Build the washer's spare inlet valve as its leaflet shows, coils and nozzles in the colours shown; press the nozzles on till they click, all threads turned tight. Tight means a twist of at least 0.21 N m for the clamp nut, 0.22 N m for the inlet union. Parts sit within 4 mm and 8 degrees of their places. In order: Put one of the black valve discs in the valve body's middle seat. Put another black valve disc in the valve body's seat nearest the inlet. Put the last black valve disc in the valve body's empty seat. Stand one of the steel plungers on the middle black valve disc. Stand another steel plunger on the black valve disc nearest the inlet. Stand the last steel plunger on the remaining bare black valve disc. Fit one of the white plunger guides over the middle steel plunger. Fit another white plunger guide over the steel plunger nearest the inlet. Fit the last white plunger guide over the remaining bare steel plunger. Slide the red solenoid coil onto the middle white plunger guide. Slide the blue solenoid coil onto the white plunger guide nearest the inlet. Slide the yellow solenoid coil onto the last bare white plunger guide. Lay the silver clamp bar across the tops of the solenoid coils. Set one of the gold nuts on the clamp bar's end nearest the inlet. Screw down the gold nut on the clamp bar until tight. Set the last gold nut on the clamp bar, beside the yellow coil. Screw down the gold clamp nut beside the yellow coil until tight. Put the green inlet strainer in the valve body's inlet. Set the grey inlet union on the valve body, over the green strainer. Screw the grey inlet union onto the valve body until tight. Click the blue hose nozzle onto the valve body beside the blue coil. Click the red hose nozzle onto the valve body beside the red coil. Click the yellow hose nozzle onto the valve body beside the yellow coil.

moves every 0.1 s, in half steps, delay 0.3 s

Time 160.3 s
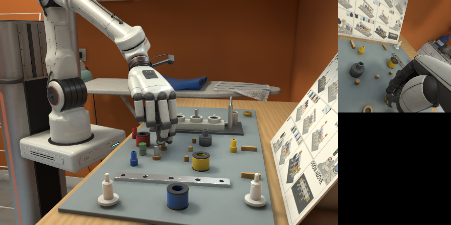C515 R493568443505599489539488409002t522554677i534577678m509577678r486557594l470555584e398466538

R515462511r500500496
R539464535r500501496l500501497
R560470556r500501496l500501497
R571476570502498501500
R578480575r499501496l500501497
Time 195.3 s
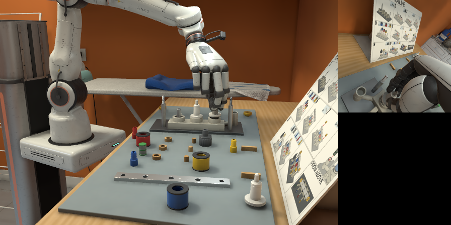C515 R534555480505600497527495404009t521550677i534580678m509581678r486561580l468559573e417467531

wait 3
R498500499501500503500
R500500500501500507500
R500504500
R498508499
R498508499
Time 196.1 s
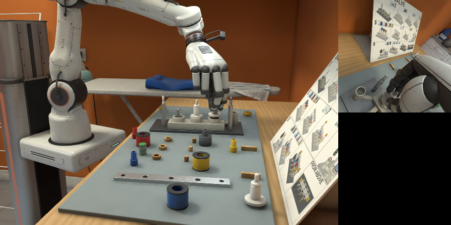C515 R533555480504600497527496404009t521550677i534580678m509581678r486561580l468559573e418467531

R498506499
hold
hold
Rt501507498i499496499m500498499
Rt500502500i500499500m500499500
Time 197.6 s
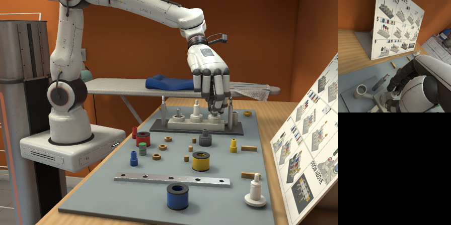C515 R533557480502600497528497404020t521545677i534585679m509586678r486561580l468559573e420467531

Rr500500503l500500502
Rr500500503l500500502
Rr500500503l501500502
R497494501t500498500i500502500m500502500r500500503l501500502
R497476501t500497500i500503500m500503500l501500502
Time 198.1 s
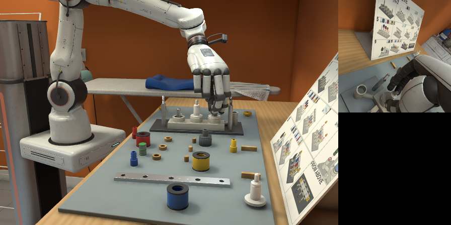C515 R533557480502600497528497404020t521546677i534587679m509587678r486558589l469556580e420467531

R497456497r500499502l500500502
R498438479l500500502
R499432460r500499501
R499448429
R498474404
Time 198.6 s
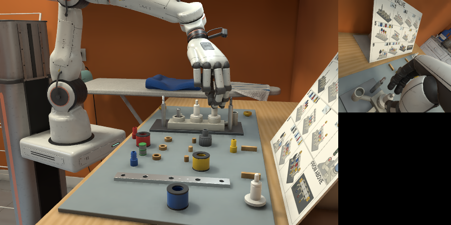C515 R533551480502600497528497404026t521543677i534590679m509590678r486558593l470556584e418467531

R498496394
R499502392
R499506392
R498506394
R497506391496502498500
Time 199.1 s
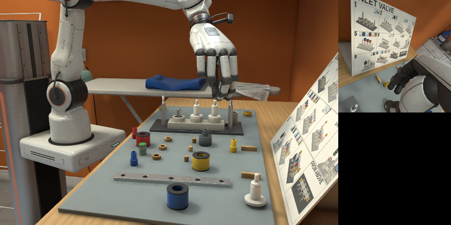C515 R533542457501600498528498404026t521543677i534590679m509590678r486557594l469556585e421468527

R499506392
R499506392
R499506392
R498506394
R498506394496502498500
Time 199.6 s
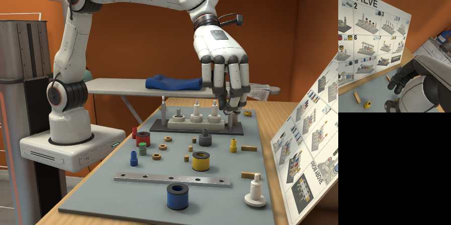C515 R533544428501600498527498404026t521543677i534590679m509590678r486557594l469556585e431472517

R499504392
R500506394
R499508396
R499508403
R500508414
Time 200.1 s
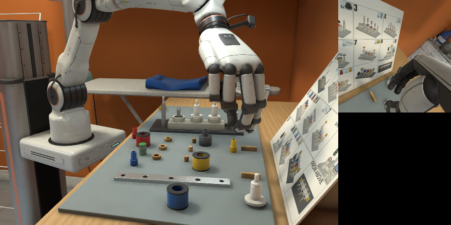C515 R533545399501600498527498404026t521543677i534590679m509590678r486557594l469556585e440480502

R499512429
R500514452
R501514470
R500508487
R499502497
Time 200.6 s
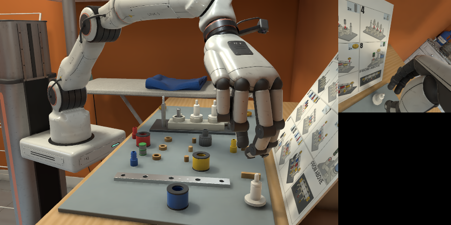C515 R532549376501600498526498404026t521543677i534590679m509590678r486557594l469556585e449494486

hold
hold
hold
hold
R499498502
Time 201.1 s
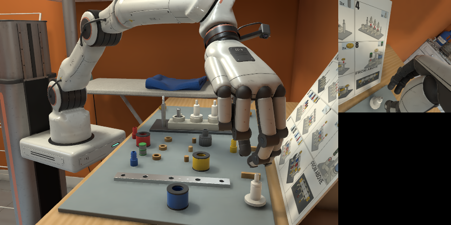C515 R532550373501600497526497404026t521543677i534590679m509590678r486557594l469556585e449497483

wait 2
R510522507
R520546509
R516562508
R505558503499500502500
R499546502
R499530502
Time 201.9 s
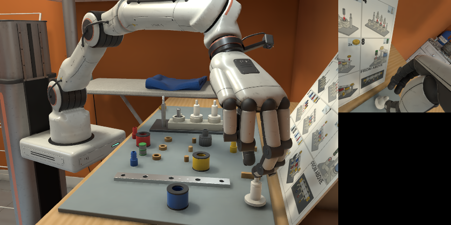C515 R535557374501600497526497404026t521543677i534590679m509590678r486557594l469556585e451498483

R498514504
hold
hold
hold
Rt500504500i500495500m500497500
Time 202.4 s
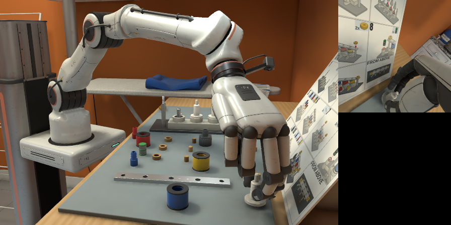C515 R536567374500600497526497404026t521543677i534590679m509590678r486557594l469556585e451499483

Rt500506500i500493500m500495500
Rt500506500i500493500m500495500
Rt500506500i499493500m500495500
Rt500505500i499493500m500495500
Rt500505500i500493499m500495500
Rt500503499i500497499m500499499
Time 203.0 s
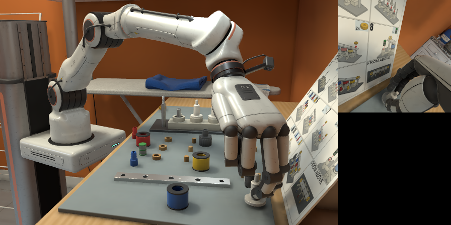C515 R536567374500600497526497404016t521548677i534584679m509586678r486557594l469556585e451498483

Rt501508497i499497498m499498498r500500498l501500498
Rt501512496i499497498m499497498r500500496l501501496
Ri499495498m499495498r500500496
R499494502m500495498r500500496l501501496
R496482509r500500496l501501497
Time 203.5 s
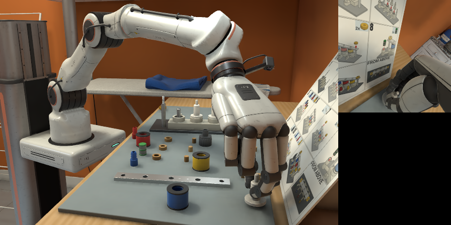C515 R536567374500600497526497404010t521550677i534579679m509583678r486557593l470556584e451498483

R492468523r500500496l501501497
R484464550r500501496l500501497
R477468578
R472474595r500501496l500500497
R470478603r499501496l500501497
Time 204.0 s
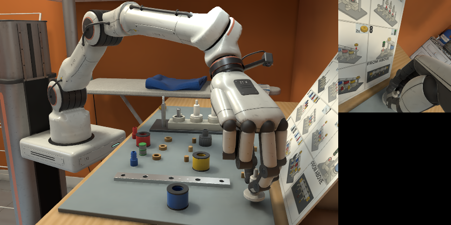C515 R535564376501600497526497404008t521551677i534579678m509583678r486557587l470557578e450496485

R470482603
R470482603r499502498l500501498
R470482603
R469480605
R470480603r500502499l500500499
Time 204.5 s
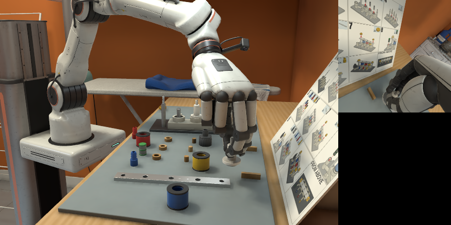C515 R529557401502600495526495404008t521551677i534578678m509583678r486559581l469559574e438478503

R469482605504498502500
R470482603
R469482600
R469482605
R469482605
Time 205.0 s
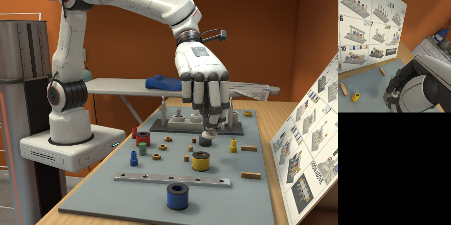C515 R521552429502600495527495404008t521551677i534578678m509583678r486561580l469559572e423469521

R470482603
R471482601
R471482601
R472484595
R475490583
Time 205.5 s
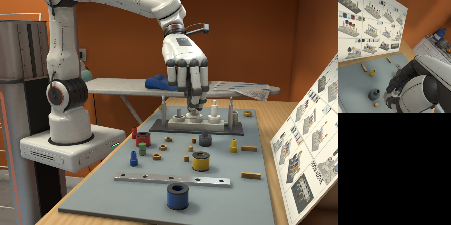C515 R514548457502600495527495404008t521551677i534578678m509583678r486561580l469559572e406466533

R480496568
R486502549
R493508530504498502500
R498508514
R497502505
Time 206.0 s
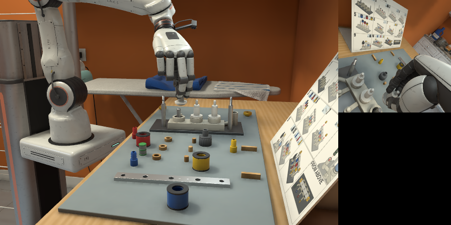C515 R507544482502600495527495404008t521551677i534578678m509583678r486561580l469559572e391467536

R499498502
R500498500502500501500
hold
R498500499
hold
